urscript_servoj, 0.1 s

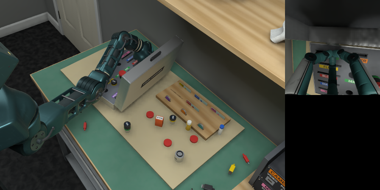R joints -30 63 49 -37 -71 -138, 703 255 925, 25 -8 -96, -94 22 -26, 0, tips 0 -8 152, 6 4 152, -8 5 152. Torso joints 547. Base. Camera 92 -593 1900, 38 55 -75, 83 -55 1
servoj([-0.5248, 1.1071, 0.8634, -0.6497, -1.2448, -2.4145])
rq_move(255)
set_thumb([0.000, -0.008, 0.152])
set_index([0.006, 0.004, 0.152])
set_middle([-0.008, 0.005, 0.152])
set_torso([0.547])
set_base([0.000, 0.000, 0.0000])

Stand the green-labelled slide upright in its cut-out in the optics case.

servoj([-0.5264, 1.1077, 0.8624, -0.6510, -1.2447, -2.4132])
rq_move(251)
set_thumb([0.000, -0.012, 0.152])
set_index([0.010, 0.006, 0.152])
set_middle([-0.010, 0.006, 0.152])
set_base([0.000, 0.000, 0.0005])
